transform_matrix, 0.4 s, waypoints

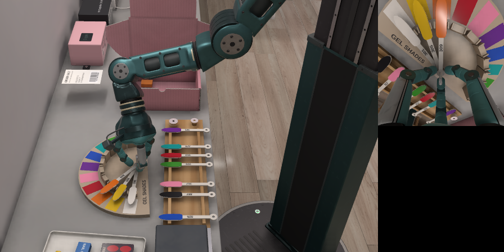R 446 -165 38, 0 0 -100, -24 -97 0, 20, tips 0 -18 152, 15 9 153, -16 9 152. Base. Camera 869 624 897, -46 -62 -64, -82 58 3
matrix: 0.972 -0.236 0.003 0.446 -0.236 -0.972 -0.002 -0.165 0.003 0.001 -1.000 0.038; gripper: 0.020; thumb: 0.000 -0.018 0.152; index: 0.015 0.009 0.153; middle: -0.016 0.009 0.152
base: 0.000 0.000 0.000

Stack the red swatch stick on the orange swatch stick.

matrix: 0.897 -0.410 0.167 0.423 -0.403 -0.912 -0.074 -0.158 0.183 -0.001 -0.983 0.129; gripper: 0.021; thumb: 0.000 -0.019 0.152; index: 0.016 0.009 0.153; middle: -0.017 0.009 0.152
